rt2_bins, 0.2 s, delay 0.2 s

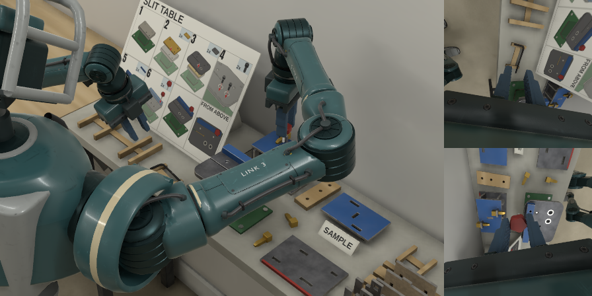R 544 -217 223, 1 0 -100, -100 -4 -1, 28. L 451 90 152, 31 -10 -94, 89 -31 33, 22. Base. Camera -498 -694 1070, 67 40 -62, 52 -86 0

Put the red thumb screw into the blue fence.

0 124 133 123 128 128 208 255 128 128 128 128 128 128 203 128 128 128
